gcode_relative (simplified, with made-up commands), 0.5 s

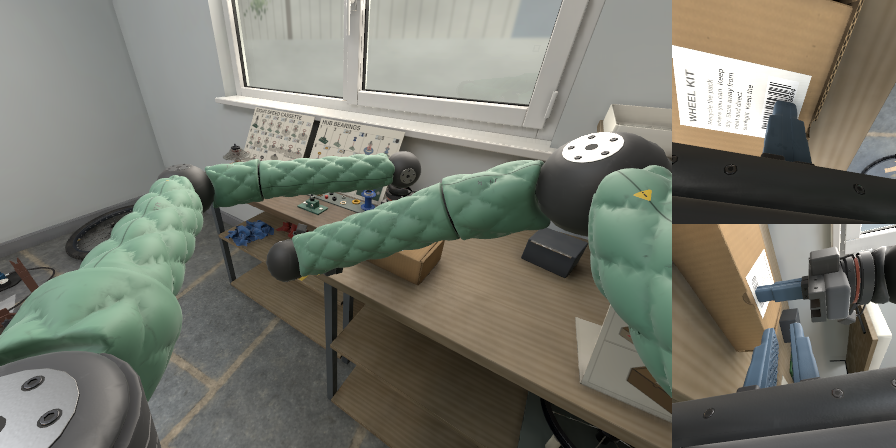R 662 356 901, 93 -32 -17, 17 -1 98, 14. L 786 327 850, 1 0 -100, -100 7 -1, 0. Base. Camera 134 59 1324, 69 50 -52, 58 -81 0

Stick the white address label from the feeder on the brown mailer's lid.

T1 G91 G1 X-5.8 Y2.9 Z12.8 A-0.1 B0.2 C0.1 S54.0
T2 G91 G1 X2.0 Y14.7 Z52.7 A-0.1 B0.2 C-0.1 S40.0
